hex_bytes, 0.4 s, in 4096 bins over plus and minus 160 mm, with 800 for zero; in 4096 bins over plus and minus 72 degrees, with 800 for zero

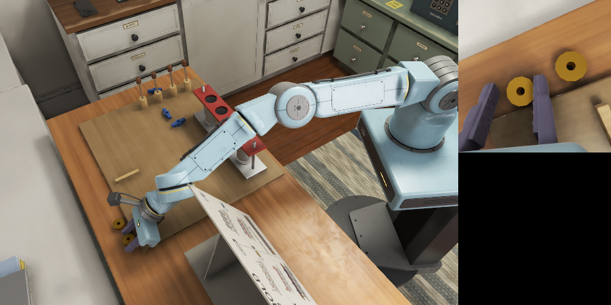R -269 821 437, -69 68 -25, -34 0 94, 39. Camera 1703, -1 76 65, 100 2 0

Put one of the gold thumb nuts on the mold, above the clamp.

7FE7FE8037F8800800B9C
